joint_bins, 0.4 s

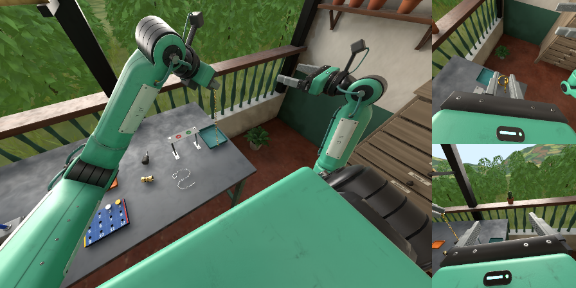R joints 7 34 55 133 -106 81 -12, 449 -510 1245, 97 20 -12, 20 -98 4, 110. L joints 70 -10 -48 99 -130 91 11, 520 -239 1240, 31 -68 -67, -94 -34 -10, 24. Torso joints 684. Camera 122 -39 1471, 56 -30 -77, -47 -88 0

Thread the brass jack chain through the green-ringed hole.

128 128 128 128 128 128 128 255 137 136 141 112 141 127 110 48 128
